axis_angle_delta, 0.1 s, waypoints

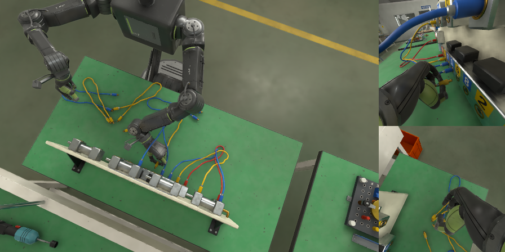R 515 -153 1081, 33 52 -79, -3 -83 -56, 14, tips 17 26 106, 17 67 108, 7 43 74, -10 40 66, -22 39 59. L 619 282 892, 52 24 -82, 4 -96 -26, 2, tips 18 -34 106, 18 -57 108, 7 -45 62, -10 -44 56, -22 -42 50. Base. Camera 653 462 2110, -22 -9 -97, -39 92 0

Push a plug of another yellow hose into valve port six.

right position: -0.1 -0.1 0.0; rotation: 0.87 0.38 -0.31 0.4; gripper: 1.5; index: 0.0 0.0 0.0; middle: -0.1 0.0 -0.1; ring: 0.0 0.1 -0.1; little: 0.1 0.0 -0.1
left position: 1.3 0.0 0.1; rotation: -0.34 -0.73 0.59 0.5; gripper: 0.1; thumb: 0.1 -1.1 -0.6; index: 0.3 1.3 -0.7; middle: 0.0 0.0 0.0; ring: 0.0 0.0 0.0; little: 0.0 0.0 0.0
base: 0.0 0.0 0.0
